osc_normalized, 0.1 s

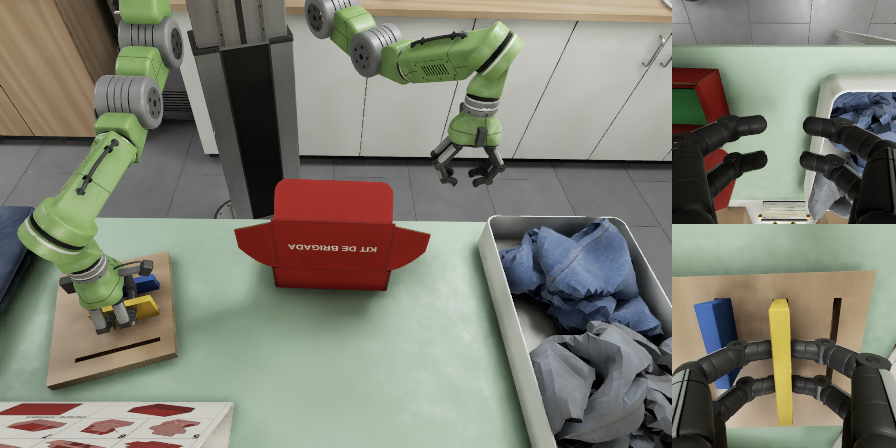R 574 -384 857, 0 0 -100, 100 -5 0, 9, tips 19 -14 130, 18 11 130, -18 12 130, -18 -13 131. L 575 310 989, 22 -8 -97, 35 94 0, 30, tips 18 23 131, 18 -23 130, -18 -23 130, -18 23 131. Base. Camera 1046 -144 1590, -58 23 -78, 33 94 3

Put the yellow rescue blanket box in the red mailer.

[0.000, 0.001, 0.060, 0.000, 0.000, 0.000, 1.00, 0.000, 0.000, 0.000, 0.000, 0.000, 0.000, 0.000, 0.000, 0.000, 0.000, 0.000, 0.000, 0.000, 0.000, 0.000, 0.000, 0.000, 0.000, 0.53, 0.000, 0.000, 0.000, 0.000, 0.000, 0.000, 0.000, 0.000, 0.000, 0.000, 0.000, 0.000, 0.000, 0.000, 0.000]
